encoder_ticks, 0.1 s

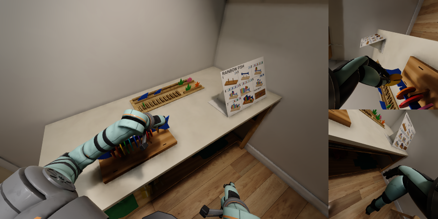R joints 17 21 -54 130 32 -125 103, 322 -60 823, 0 0 -100, 100 0 0, 81, tips 13 -11 103, 18 88 105, 3 89 106. L joints 13 46 -9 139 55 -105 33, 425 282 950, 30 40 -87, -85 52 -5, 1, tips 13 -32 105, 18 -45 106, 3 -46 105. Torso joints 261. Base. Head 30 37. Camera 123 44 1394, 62 40 -67, 50 -87 -5
2245,2288,1429,3528,2411,625,3221,81,13,-11,103,18,88,105,3,89,106,2200,2570,1942,3632,2676,855,2426,1,13,-32,105,18,-45,106,3,-46,105,261,0,0,2048,2389,2470

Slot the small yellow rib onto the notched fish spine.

2245,2288,1429,3528,2411,624,3221,81,13,-11,103,18,89,104,3,89,106,2196,2599,1982,3596,2701,904,2381,0,13,-38,103,17,-42,104,3,-44,105,261,0,0,2048,2389,2470
